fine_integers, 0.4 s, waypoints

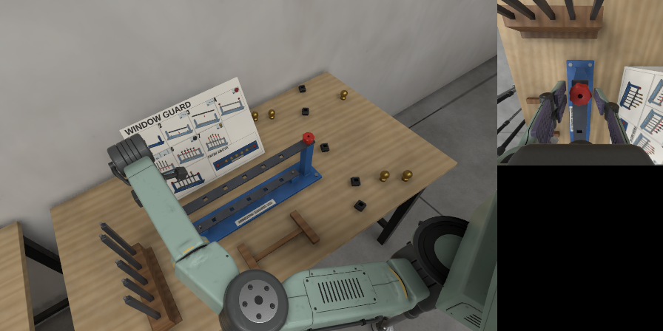R 791 202 201, 0 0 -100, 94 -34 0, 48. Base. Camera 350 318 874, 43 -42 -80, -78 -62 -9
79119,20167,20080,-25669,-18079,3,4833,0,0,0

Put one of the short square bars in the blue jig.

78966,21200,24070,-25529,-17961,-481,3226,-16,-5,0
